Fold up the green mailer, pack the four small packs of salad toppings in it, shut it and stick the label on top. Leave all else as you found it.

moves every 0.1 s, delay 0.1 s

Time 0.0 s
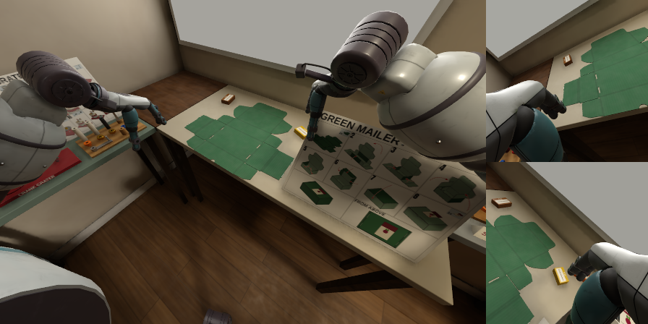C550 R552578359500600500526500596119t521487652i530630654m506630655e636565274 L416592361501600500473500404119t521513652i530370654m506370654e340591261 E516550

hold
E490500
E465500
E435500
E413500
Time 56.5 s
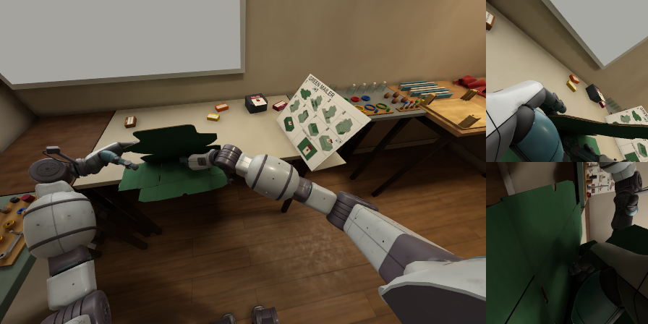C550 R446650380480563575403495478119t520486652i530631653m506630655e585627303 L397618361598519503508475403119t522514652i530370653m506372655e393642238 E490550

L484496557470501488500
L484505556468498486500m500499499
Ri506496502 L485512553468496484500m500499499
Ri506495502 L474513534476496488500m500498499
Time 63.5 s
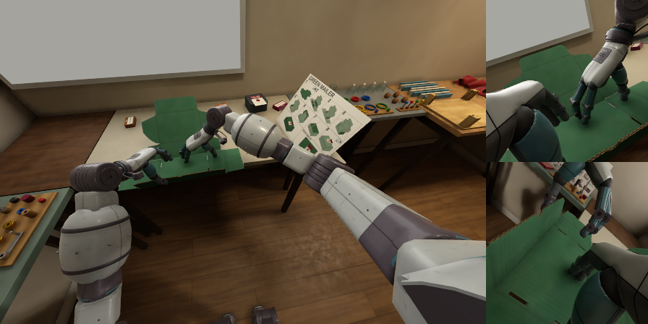C550 R445649382497599511402499479119t521489651i530630653m506630654e565607326 L417635354531593519509517402089t522499652i530390655m506389654e409652221 E490550

Rt501503500 L490512509472490476500t498499500
L491512508473491477500t499497500
L493513507480494484500t499495500
Rm502497501 L496516505488497491500t499495500
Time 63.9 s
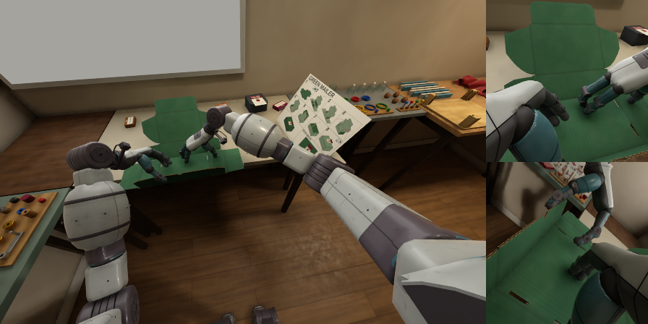C550 R445649382497599511402499479119t521490651i530630653m506631654e565607326 L414639356559580492522475406090t521500652i530390655m506389654e410649239 E490550

Rt501502501 L498518502t499495500
Rm502497502 L500518501t499495501
L501515501t498495501
hold
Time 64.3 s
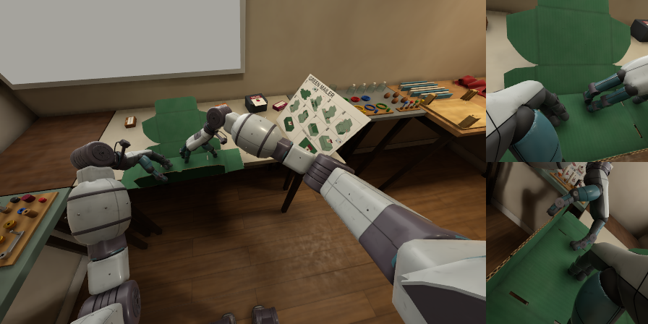C550 R445649383496599511402499479119t521489651i530630653m506630655e565607326 L413643358563577490523469408086t522497652i530390655m508392653e410648243 E490550

Lt499495501m497495502
Lt499495501
Rt503502500 Lm496493503
Lm496492503
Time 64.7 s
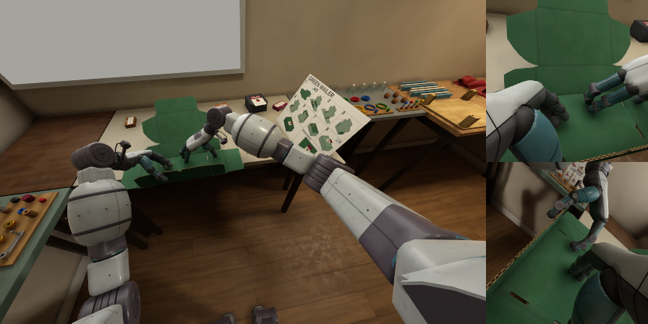C550 R445649382496599511402499478119t521490651i530630653m506630655e565607326 L413644358562578490523471407083t521495653i530390655m508393653e410648242 E490550

Rm501497500 Lt499496500
Lm495490502
Rt504502501
Lm494489502
Lm494488502
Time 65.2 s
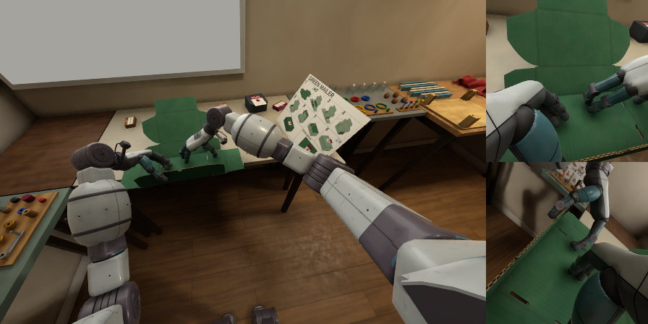C550 R445649382497599511402499478119t521489651i530630653m506630654e565607326 L413643358562578491523471407082t521494653i530390655m507393654e410648242 E490550

Lt500498500m494487502
Rt505502501m502497501 Lm494486502
Lm494486502
Lt501499500m494485502
Lm494484502
Lm493484502
Lt501499501m493483502
Rt505501500 Lm493482502
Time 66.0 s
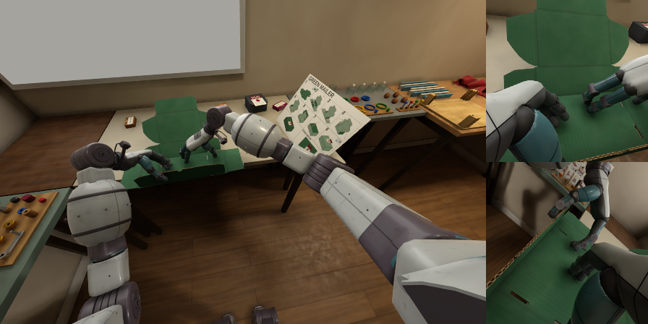C550 R445649383497599511402499478119t521490652i530630653m506631654e565607326 L413643358562578491522472407083t521494653i530390655m506393654e410648242 E490550

Rt506501500 Lt501499501
Lm493481501
Rm502497502 Lm493480501
Lt501498500
Rt504502501 Lt501499500m498496501
Lt501496500i500502500m500501500
R499507500 Lt501493500i500504500m500503500
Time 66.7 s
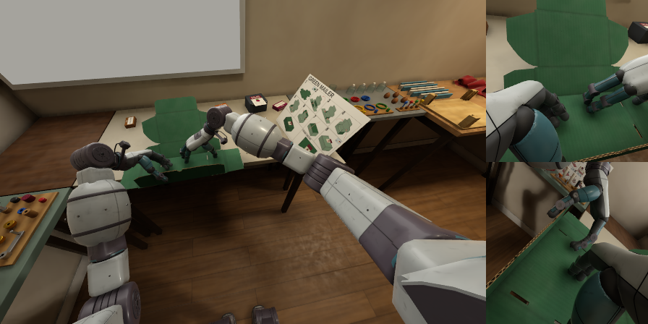C550 R445649383496599511402499478119t523489651i530630653m506630655e565607326 L413643358562578491522472407084t521495654i530390655m506392654e410648242 E490550

R500490500498501499500m502497500 Lt500495500i500503500
R502467500497502499500 L502512499
R509452505492510501500t498498500m500500499 L503512498t499500500i500499500
R519458509484521502500t496496500m498502499 L503513497
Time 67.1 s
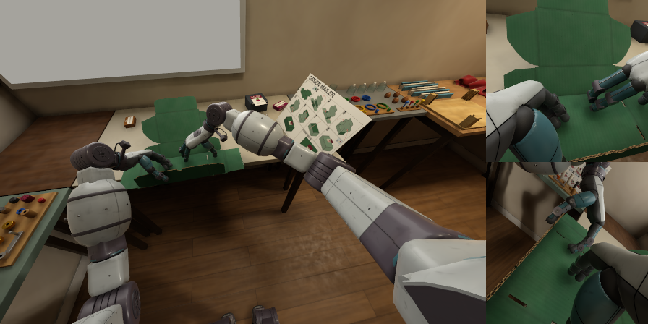C550 R446643382497600509402499479117t526491652i530630653m508627655e566605327 L413644358562578491523471407077t522492653i530393655m508397653e410648241 E490550

R526473512478527502500t496496500m498503499 Lt499501500i500498500
R528482514476529503500m499502500 Lt499501500m497498502
R529488515477530503500
R529490514477530503500
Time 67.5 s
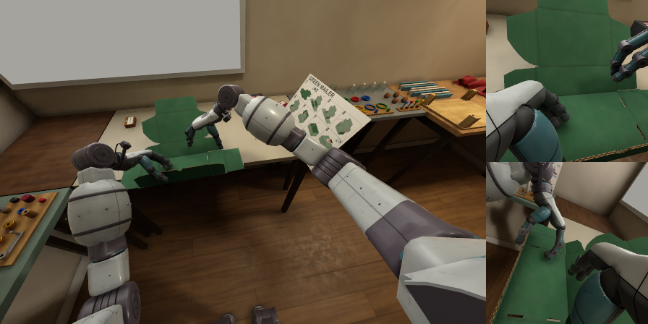C550 R455629385492598484401495516119t522486652i530630653m506630654e573603327 L413644358562578491523471407081t522495653i530392655m508396653e410648241 E490550

R530491512477530502500 Li500499500
R530491512478529502500 Lt500499500
R530491513478529503500
R530491512477530503500
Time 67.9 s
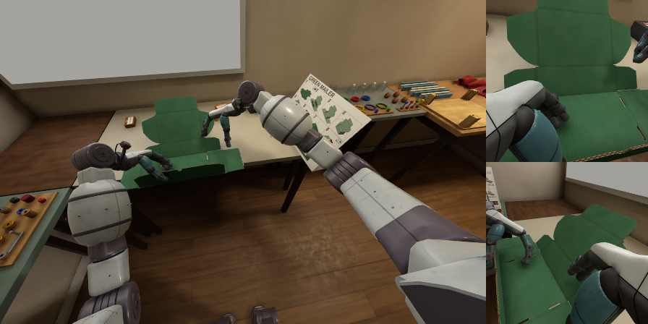C550 R468623389476588459418504557119t522486652i530630653m506631655e583605323 L413644358562578491523471407082t522496653i530391655m508397653e410648241 E490550

R530492511477530503500 Lt499499500
R530493511478529503500e527501488
R525500516478529502500
R518509521479527502500
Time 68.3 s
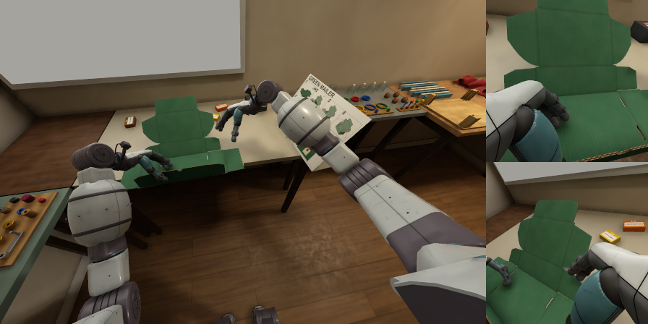C550 R480618394451571449449524582119t522486652i530630653m506631655e594606318 L413644358562578491523471407083t522497653i530391655m508397653e410648241 E490550

R502525526485519502500
R486538528493509501500
R474541523
R469534515
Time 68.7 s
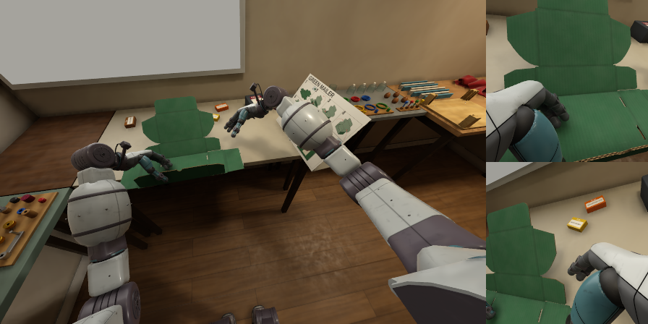C550 R481626404435558451472542586119t522486652i530630653m506631655e591609317 L413644358562578491523472407083t522497653i530391655m508396653e410648241 E490550

R470523503
R474513491
R485506479
R496503470
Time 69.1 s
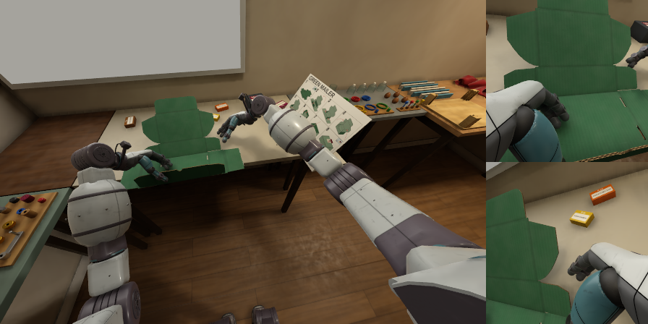C550 R470636405435558450472543586119t522487652i530630653m506631655e582612318 L413644358562578491523471407083t522497653i530391655m508397653e410648241 E490550

R504502466e524509483
R506501466
R503500467499498500500
R499500468499496500500
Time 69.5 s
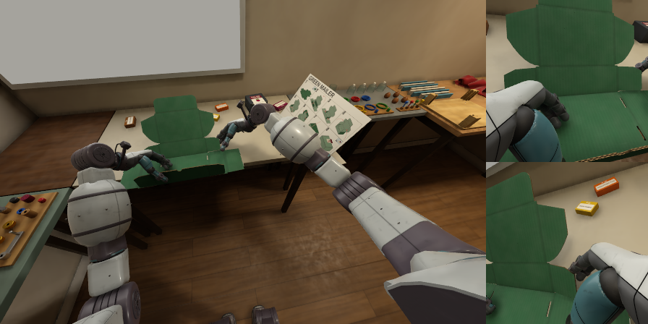C550 R471636392435559452473542587119t522487652i530631653m506631655e590616311 L413644358562578491523471407083t521497653i530391655m508397653e410648241 E490550

R493497470499492500500
R487496472499489500500
R478495480499487500500i500498501
R471496488500487500500
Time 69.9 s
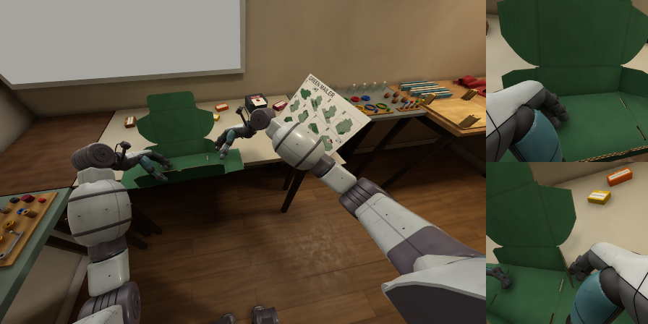C550 R469635378440558445465542584119t522487652i530631653m506631655e593617308 L413644358562578491523471407083t521497653i530391655m508397653e410648241 E490550

R480493496500489500500i501497501
R497488501500492500500
R515481500508498498500
R524478495518503495500i500503499
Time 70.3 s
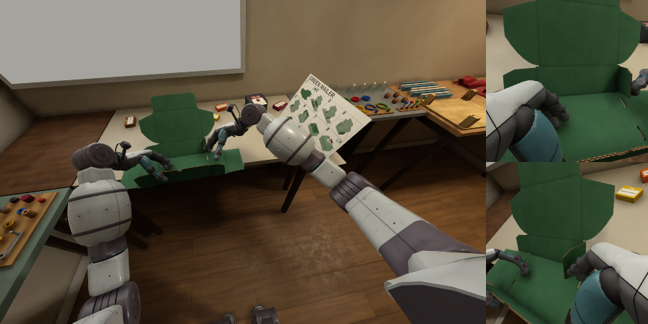C550 R463631374449559437452542577119t522487652i530626655m506631655e587615313 L413644358562578491523471407083t522497653i530391655m509397653e411648241 E490550

R523478489527507493500
R515483485532508492500i500504499
R508489483534508491500
R505491483535508491500
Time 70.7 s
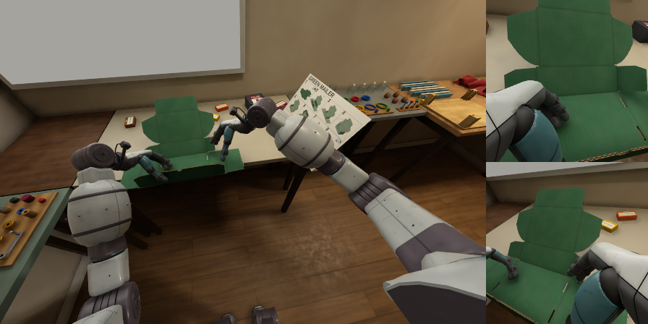C550 R471623372452581467462515591119t522487652i530628654m506631655e601612308 L413644358562578491523471407083t521497653i530391655m509397653e410648241 E490550

R504493483534509491500
R503495484532509492500
R502498486531508492500e499520478
R500501487531508492500e496522477
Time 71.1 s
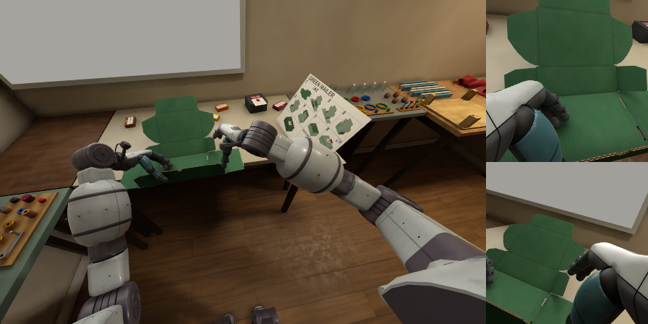C550 R474619367461591517474472592119t522487652i530629654m506630655e606618300 L413644358562578491523471407083t521497653i530391655m509397653e410648241 E490550

R496507489530508492500e490526475
R488518494527507492500e481531474
R482525502522506494500e477528479
R480525514512503496500e478517492
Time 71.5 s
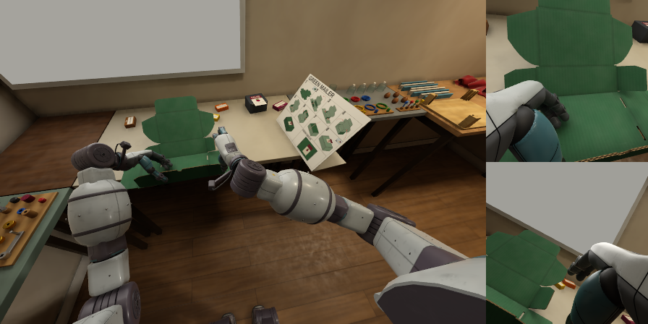C550 R474621364475578557478438575119t522487652i530630654m506630655e603628290 L413644358562578491523471407083t521497653i530391655m509397653e410648241 E490550

R482518524504502498500e480507504
R487508530501502500500e481502510
R487503530501506501500e474505511
R482501528501513501500e454512509
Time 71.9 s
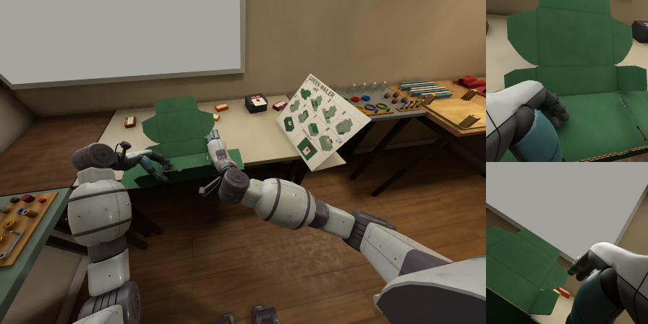C550 R467627372480571567479430568119t521486652i530630654m506630655e594633289 L413644358562578491523471407083t521497653i530391655m509397653e410648241 E490550

R474501522499519500500e433517506
R468503514493523499500e417516505
R467506505488523499500t506504502e414512503
R472507495487520500500t511503502e425508498
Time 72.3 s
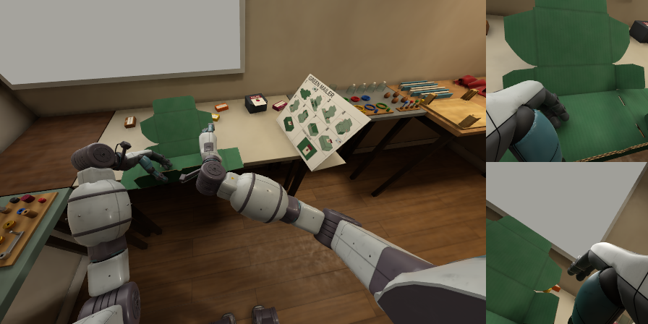C550 R459627381496574567496432574119t513484650i530630654m506630655e569638293 L412644358561578492523472407083t521497653i530391655m508396653e410648241 E490550

R485505493492512501500t511501501e458505496
R505500500504497500500t507499500e515500499
R522497504515484500500t503498500e561501492
R532497494523477502500t500497500e581509467
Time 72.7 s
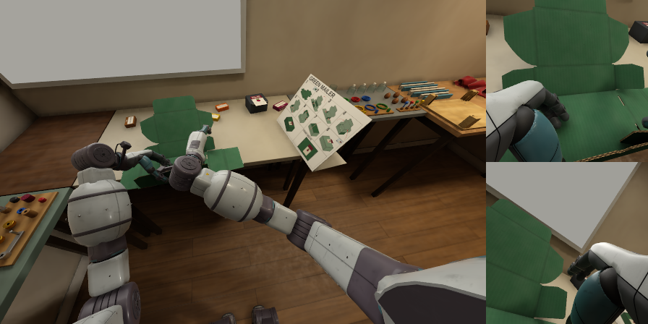C550 R454628380505579561507439579119t525489653i530630654m506630655e556640293 L413644358562578491523472407083t522497653i530391655m509397653e411648241 E490550

R533499480526476504500t499498499e584512449
R530500471528477505500t497499500e582502452
R524501472525479505500t496499500e571491466
R513504483515487503500
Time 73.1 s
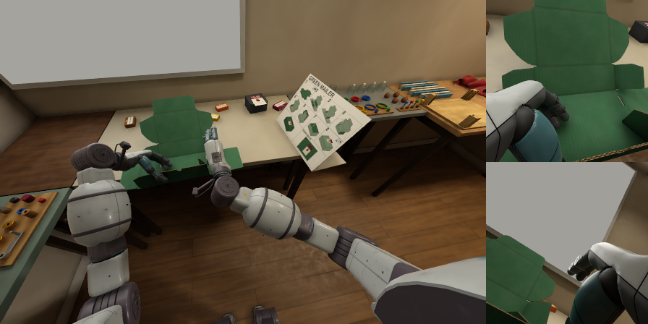C550 R466625374479552583489415551119t525487652i530630654m506630655e588642277 L412644358562578491523472407084t521497653i530391655m508397653e410648241 E490550

R504504495
hold
R499502501500499500500
hold
